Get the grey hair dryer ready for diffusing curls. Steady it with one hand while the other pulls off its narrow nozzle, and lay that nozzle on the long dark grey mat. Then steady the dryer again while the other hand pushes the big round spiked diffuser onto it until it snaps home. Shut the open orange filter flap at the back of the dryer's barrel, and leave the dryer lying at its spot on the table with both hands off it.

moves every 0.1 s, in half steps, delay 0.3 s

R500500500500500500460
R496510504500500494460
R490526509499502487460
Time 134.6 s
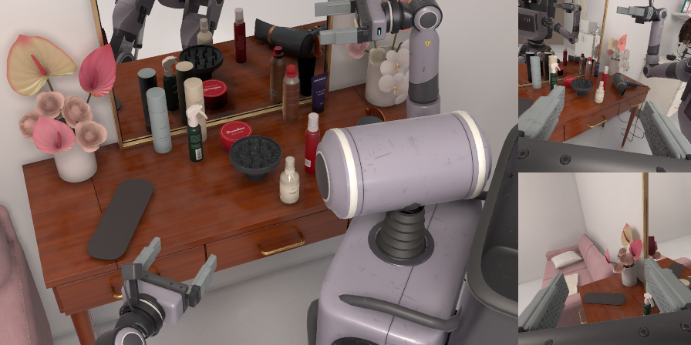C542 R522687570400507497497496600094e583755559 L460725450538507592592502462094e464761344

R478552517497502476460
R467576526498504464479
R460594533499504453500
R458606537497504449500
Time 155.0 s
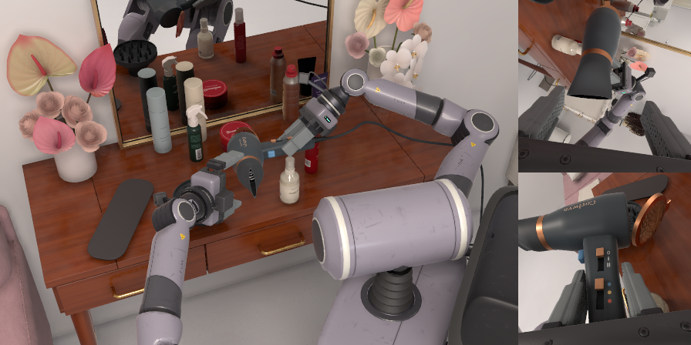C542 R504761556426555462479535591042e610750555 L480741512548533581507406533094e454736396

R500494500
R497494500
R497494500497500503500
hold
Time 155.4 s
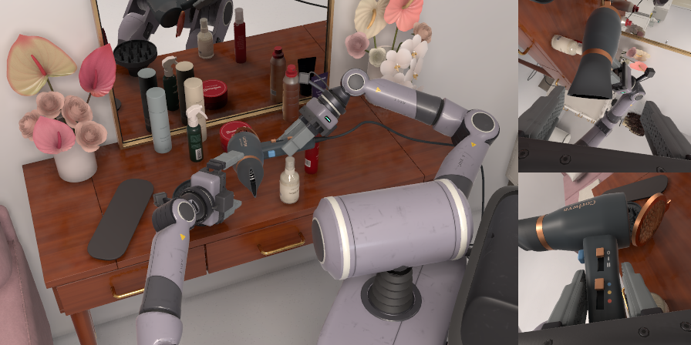C542 R504760556426555462479535591042e610750555 L480741512548533582507406533094e454736396

hold
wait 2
L505508506502498496500
L513518515502496490500
L524530524502494485500
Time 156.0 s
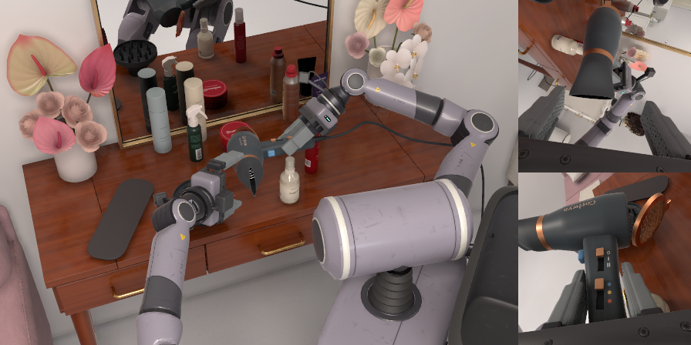C542 R504760556426555461479536591042e610750555 L480741512548533582507406533094e454736396

L528536531504494480500
L528534534504494483500
L525524534502496487500
L521516532
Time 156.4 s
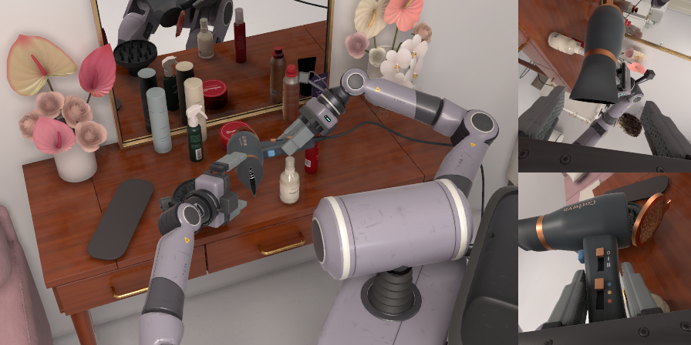C542 R504760556426555461479536591042e610750555 L483745516548527584498405532094e453741399

L515510529
L513504521
L509502513
hold
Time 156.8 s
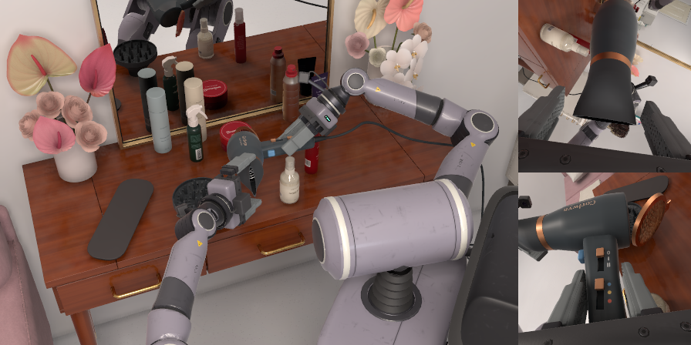C542 R504760556426555461479536591042e610750555 L488750523548522585490405531094e454744405

hold
L500500500
hold
L500500500500500500460
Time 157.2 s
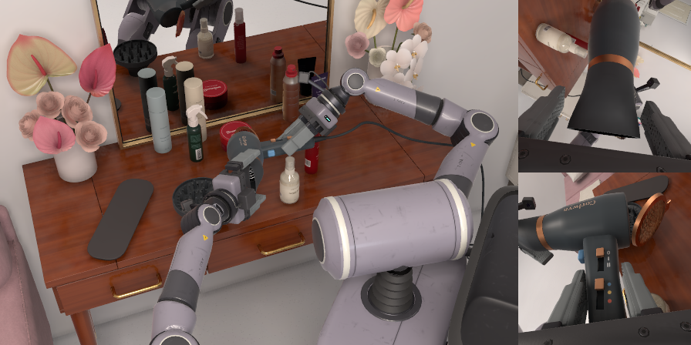C542 R504760556426555461479536591042e610750555 L490751526548522585490405531094e455744407

L500500500500500500460
L500500500500500500460
L501500499500500500460
L501500499500500500490
L501500499500500500490
R500496500498500504500 L500500500500500500490
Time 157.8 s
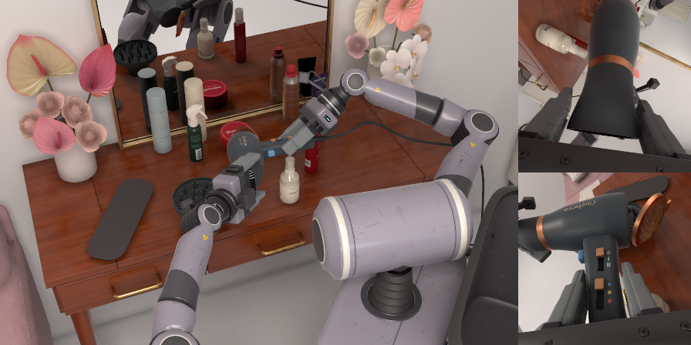C542 R504760556426555461479536591042e610750555 L490751526548522585490405531073e455744407

hold
hold
hold
hold
L500498494
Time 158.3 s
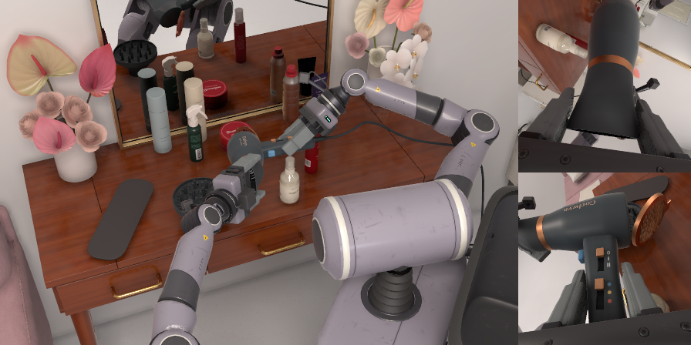C542 R504760556426555461479536591042e610750555 L490751526548522585490405531073e455744407

L501496489
L501492480
L502490472
L501486462
R498496513 L500484452501500501500
L486490451499498508500
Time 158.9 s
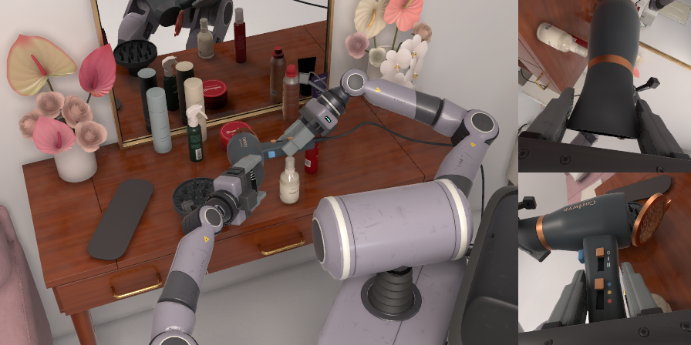C542 R504760555426554459476536590042e610750555 L490750523547522585490405531073e454743405

L468502464497496521500
L446522487495494534500
L422538505494490545500
L407546516494488551500
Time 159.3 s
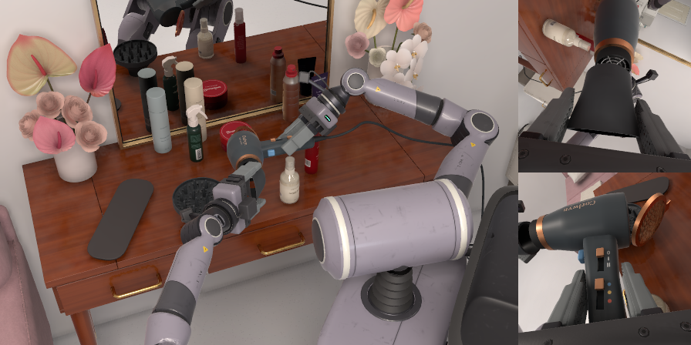C542 R504760556425554461479536591042e610750555 L488749515545525586494405531072e453738395

L402548520492488555500
L401548521492488555500
L402546520492488555500
L401546521492486555500
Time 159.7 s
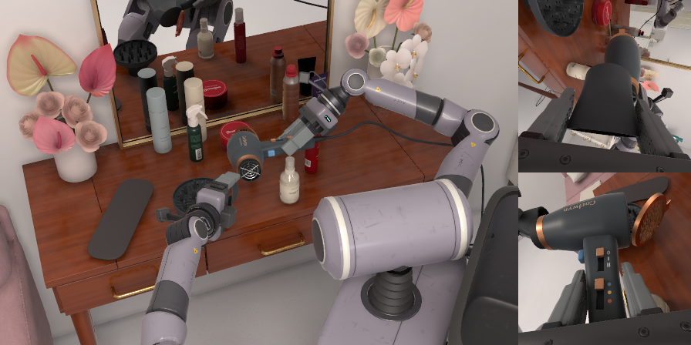C542 R504760556426554461479536591042e610750555 L474756516531538587519408534072e454734395

L401544521494486556500
L400544519494488556500
L400542519494488553500
L400542519494486553500
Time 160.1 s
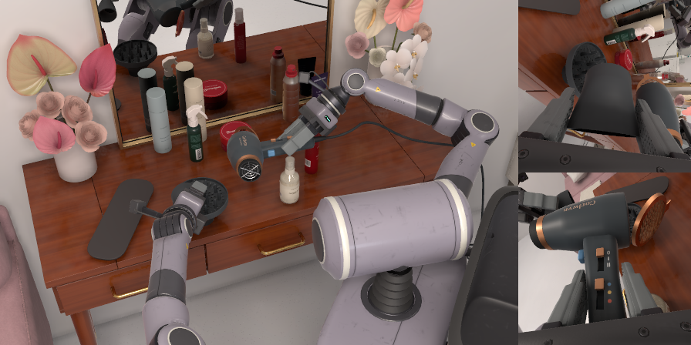C542 R504760556426554461479536591042e610750555 L452766520504551586551425542072e458731402

L405538520494486553500
L433524514496492541500
L460512509499496523500
L473510505500496516500
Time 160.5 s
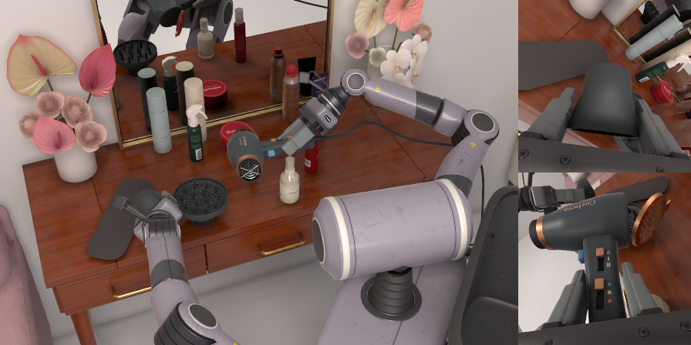C542 R504760556426554461479536591042e610750555 L430776525475551583572453551072e463731412

L476512506499496514500
L476508506498496515500
L474510504498496515500
Re498506504 L476510506499496514500e493530507
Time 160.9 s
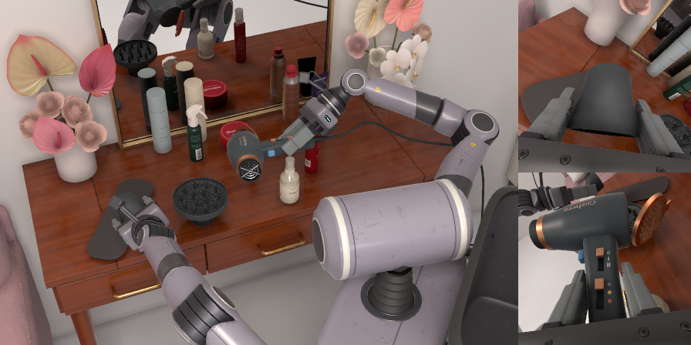C542 R504760556426554461479536591042e610750555 L418781527460544580579472555072e471732423

L467516508497496518500e479542503
L443528511498492531500e470582508
L433550512498492534500e478612514
L447548507500494527500e488602513
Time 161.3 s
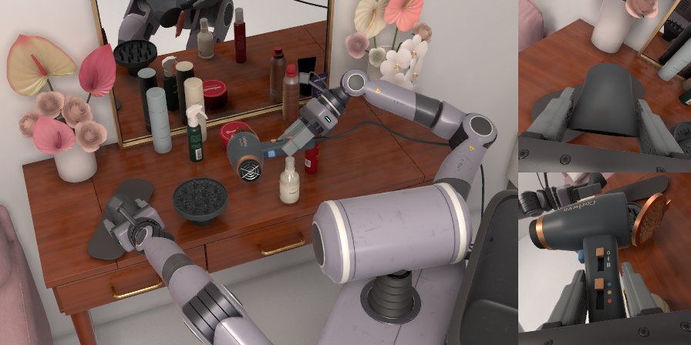C542 R504760556426554461479536591042e610751555 L413781529454541578580481557072e470738425

L473546503499496517500e499580511
Re500500500 L487542501e504558507
L497526503e504532502
L499510499
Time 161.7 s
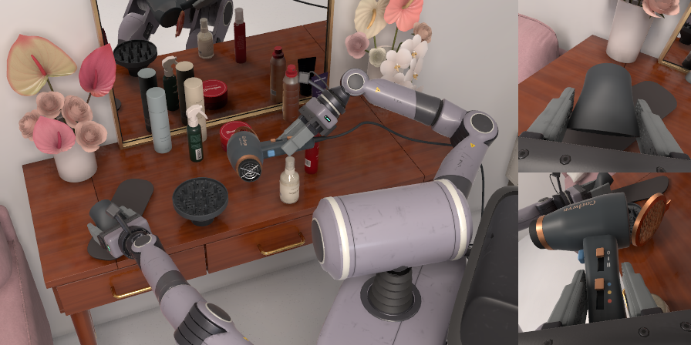C542 R504760556425554461479536591042e610751555 L402792531443532576579498561072e467758428

hold
hold
hold
hold
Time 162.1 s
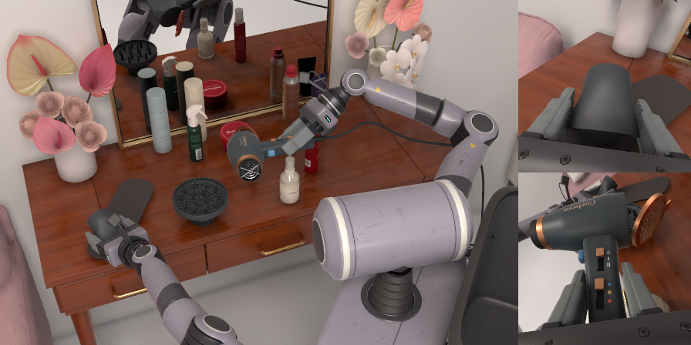C542 R504760556426554461479536591042e610751555 L401797531442531575579500561072e467763428

hold
L500502500
L500506500
L500510500
L500512500
L500512500e500518500
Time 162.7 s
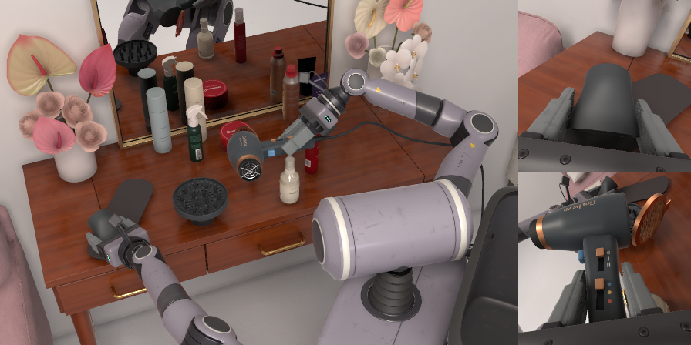C542 R504760556426554461479536591042e610751555 L401797531442531575579500561072e467763428

L501512499e496518498
L499510499e500516497
L500512500
L500512500
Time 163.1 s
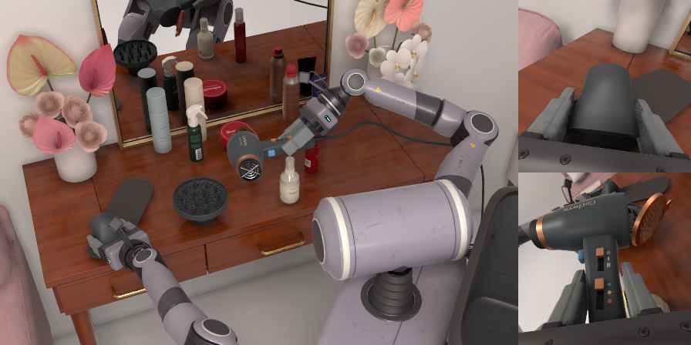C542 R504760556426554461479536591042e610751555 L401800531442531575579500561072e467766428

R500498500 L500500500
hold
hold
hold
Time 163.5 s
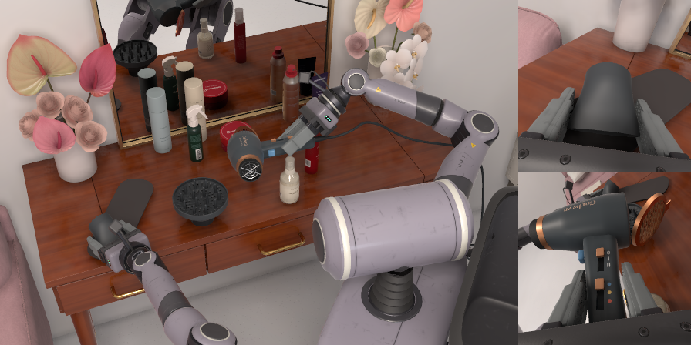C542 R504760556425554461479536591042e610750555 L401801531442531576579499561071e467768428

hold
hold
L501502499500500500523
hold
L501504499
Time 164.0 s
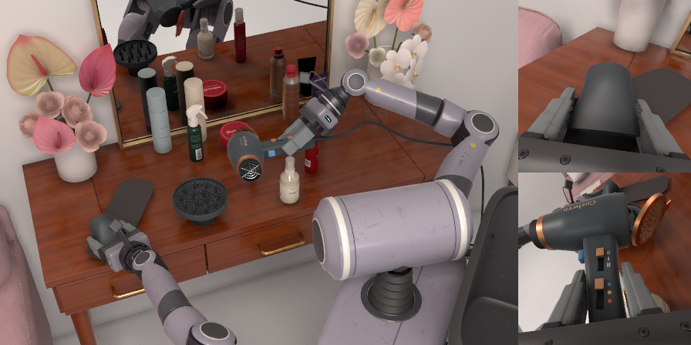C542 R504760556426554461479536591042e610750555 L401801531442531575579500561071e467768428

L501506499
L504504502
L501500499
L506486492
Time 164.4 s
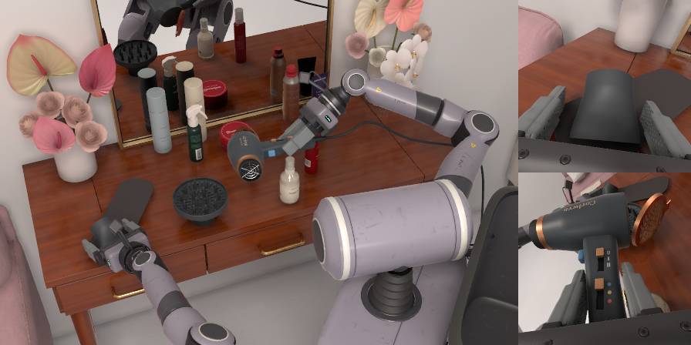C542 R504760556426554461479536591042e610750555 L401801531442530575579499561094e467768428

L512466487
L521444481500498494500
L532440479501496486500
L546452483505496472500e481436466
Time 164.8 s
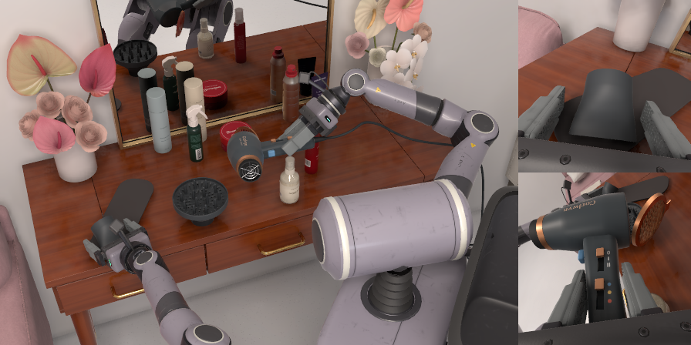C542 R504760556426554461479536591042e610750555 L402799530442531575579500561094e465767426

L560468489507494459500e490446474
L570478494509492450500e496456480
L574484496509490444500
L574486496511490443500
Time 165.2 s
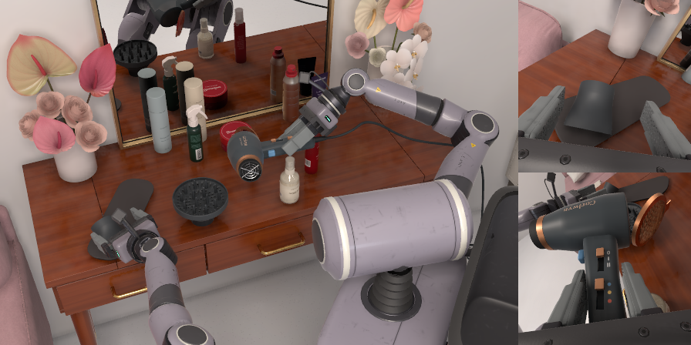C542 R504760556426554461479536591042e610750555 L410788526445538574576487563094e459754417

L577486496511490443500
L577484496509490441500
L577482496511492443500
L575484497509492444500
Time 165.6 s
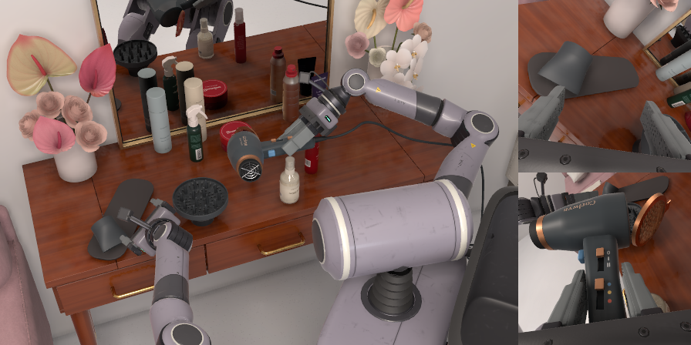C542 R504760556426554461479536591042e610751555 L428784525460554574556450566094e457747412

L575484497509490444500
L572482497509490447500e495500491
L567484497509492450500e495500491
L552486499507494462500
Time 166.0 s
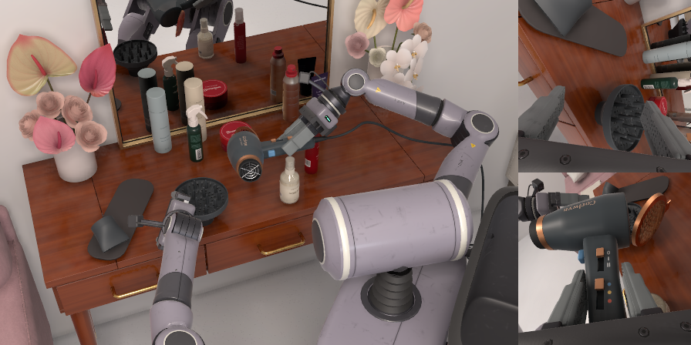C542 R504760556426554461479536591042e610751555 L443781524478562576528430565094e456746410

L534492499504496475500
L517496498502500487500
L504500499
L500500500500500500500
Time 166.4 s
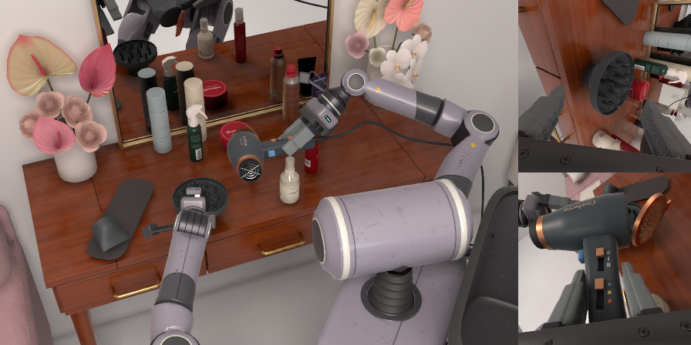C542 R504760556426554461479536591042e610750555 L456777523495562578498422562094e455747408

hold
hold
L501510507500500500474
L502520517
L501532528
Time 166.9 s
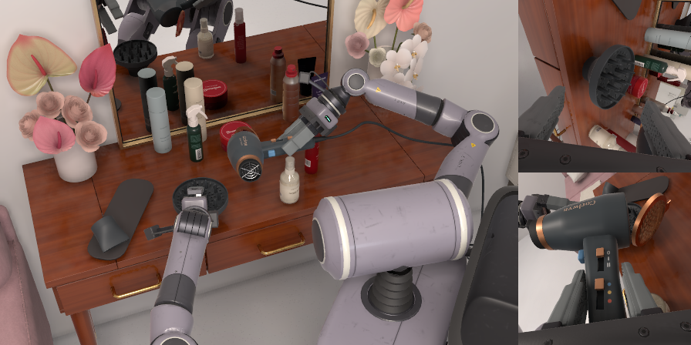C542 R504760556426554461479536591042e610750555 L457777523496562578497421562094e455747408

L502538536
L502540538
L501536537
L500528530
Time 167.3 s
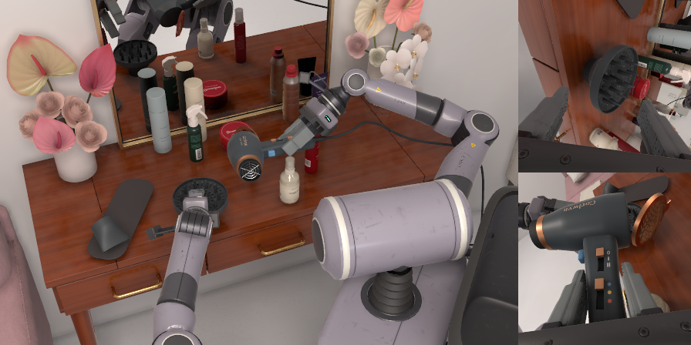C542 R504760556426554461479536591042e610750555 L457781527496562578497422562070e456750411

L500520524
L499514517
L499508511
L500504506
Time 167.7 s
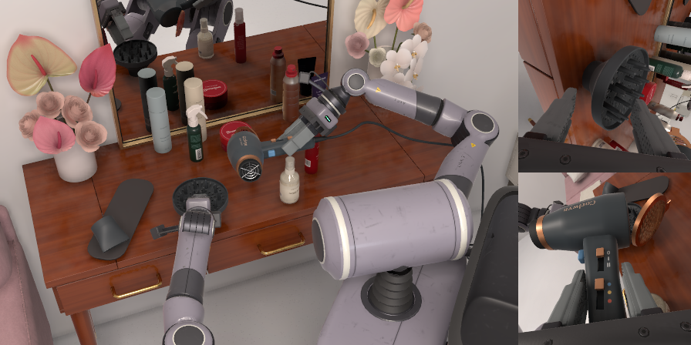C542 R504760556426554461479536591042e610750555 L457790535496562578497422562068e461756420

hold
hold
hold
L500498500500500500460
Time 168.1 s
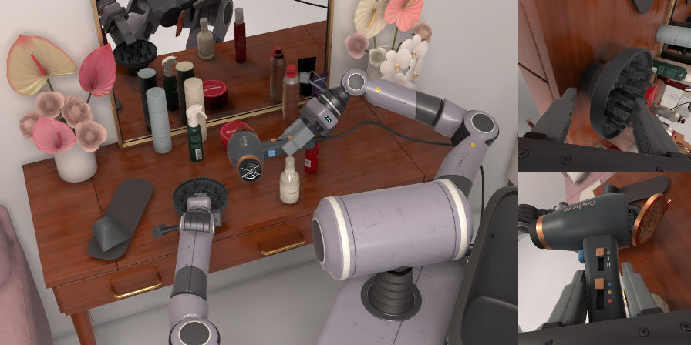C542 R504760556426554461479536591042e610750555 L457791537496562578497421562068e462757422

L500498500500500500460
L500498500500500500460
L500500500501500501460
L500500500500500500460
L500500500500500500500
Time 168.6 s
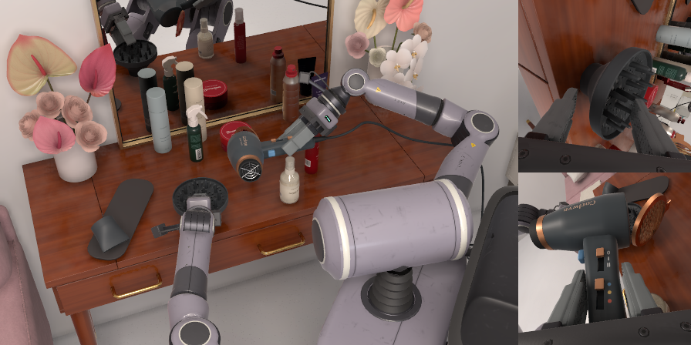C542 R504760556426554461479536591042e610750555 L457791537496562578496421562039e462757422

hold
hold
hold
hold
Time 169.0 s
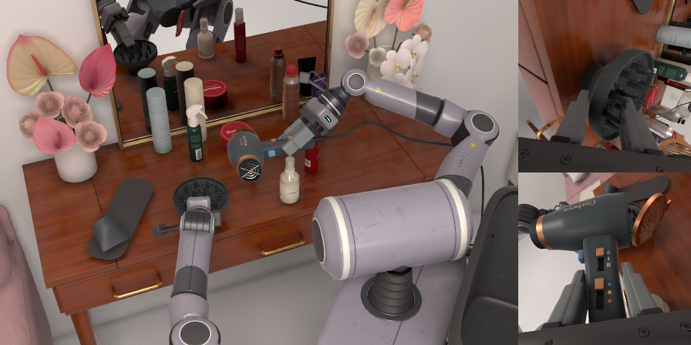C542 R504760556426554461479536591042e610750555 L457791538496562578497421562038e462757422

hold
L500488497
L499474493
R501490501 L493452480
R502480506500498506500 L489436464501502501500
R504464510499498508500 L490424450504508507500
R505452514498496510500 L499422445510516515500
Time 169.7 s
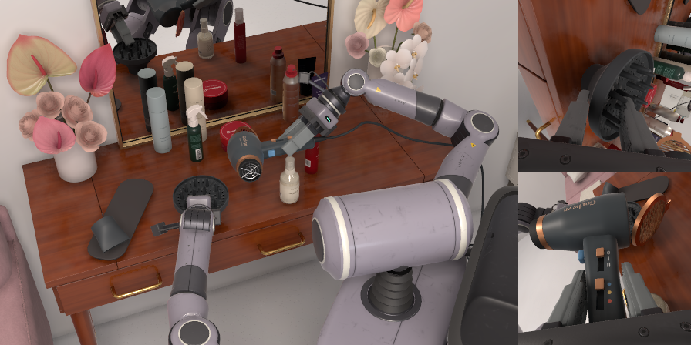C542 R504760556426554461479536591042e610750555 L457789537496562578497422562038e462756422

R506442519498496513500 L510426445516524524500
R506434524498494513500 L522430449518532529500
R506434522499494511500 L528434454519536534500
R504444520499496511500 L530436455522536537500
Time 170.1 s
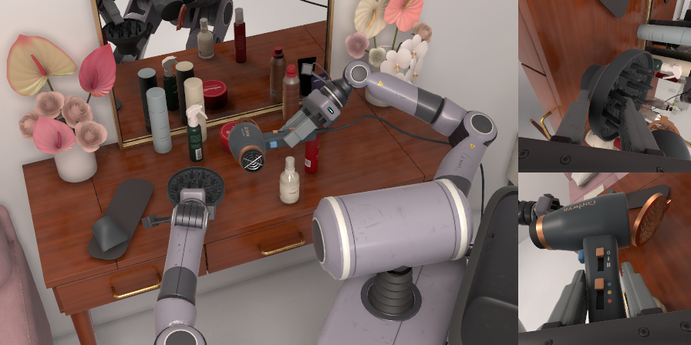C542 R505754558425552459475535590042e609752556 L456774527497559581505419559038e456748411

R503456513498498510500 L531434454523538535500
R501470507498498507500 L531436454523538535500
R500484503 L532436455523538535500
R499492501 L535436458522538537500
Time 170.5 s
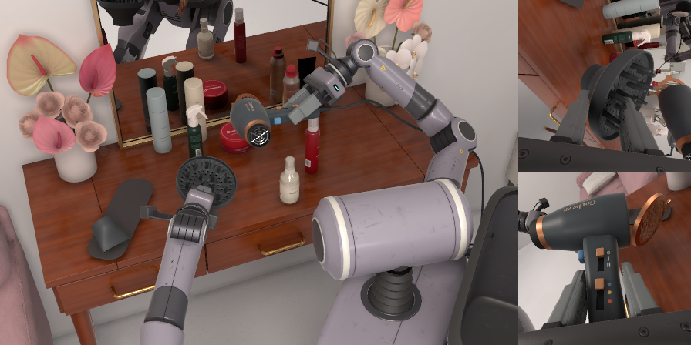C542 R507740564422545456469533589042e598761562 L462757515506545589543418538038e450747394

L539436468521538535500
L541436480523538535500
L546438491523538535500
L550438496522536537500
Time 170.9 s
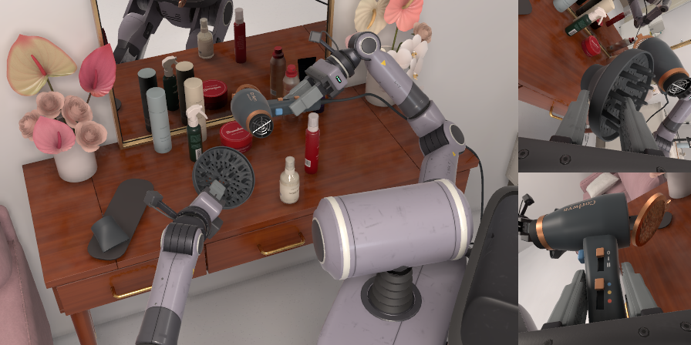C542 R507738564422544456468533589042e595763562 L469744505522534592571430509038e448751388

L552438499522536537500
L548440500522536537500
L542446503521534532500
L538454507520530528500
